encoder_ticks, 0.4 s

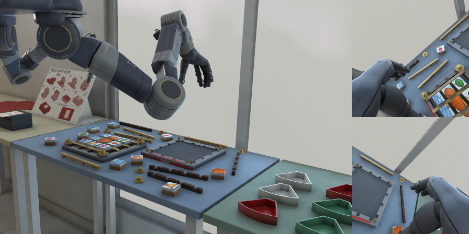R joints 40 62 -48 97 39 -98 26, 560 -234 312, 0 0 -100, 100 0 0, 96, tips 15 -12 123, 21 106 124, 4 106 125, -13 107 122, -28 104 102. L joints 51 62 -62 114 44 -98 39, 488 212 292, 0 0 -100, -100 0 0, 96, tips 15 12 123, 21 -106 124, 4 -106 125, -13 -107 122, -28 -104 102. Torso joints 651. Base. Camera -392 -1061 491, 71 67 -23, 69 -72 2
2507,2759,1499,3149,2497,938,2344,96,15,-12,123,21,106,124,4,106,125,-13,107,122,-28,104,102,2631,2753,1348,3345,2549,933,2493,96,15,12,123,21,-106,124,4,-106,125,-13,-107,122,-28,-104,102,651,0,0,2048

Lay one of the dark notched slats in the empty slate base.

2508,2759,1500,3153,2497,936,2345,96,15,-12,123,21,106,124,4,106,125,-13,107,122,-28,104,102,2633,2753,1348,3349,2550,931,2494,96,15,12,123,21,-106,124,4,-106,125,-13,-107,122,-28,-104,102,651,94,-54,2089
